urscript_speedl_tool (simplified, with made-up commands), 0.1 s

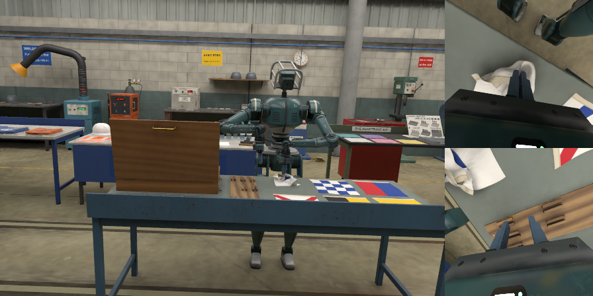R 262 506 2075, 8 100 -1, -18 1 -98, 41. L 454 629 2254, -1 100 -1, 97 1 26, 3. Base. Camera 663, 1 20 98, 100 -3 0

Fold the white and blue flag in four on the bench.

right: speedl(in_tool([0.000, 0.000, 0.000, 0.00, 0.00, 0.00]), a=5)
right: rq_move(161)
left: speedl(in_tool([-0.068, -0.019, 0.010, -0.08, 0.01, -0.25]), a=5)
left: rq_move(243)
set_base([0.000, 0.000, 0.00])
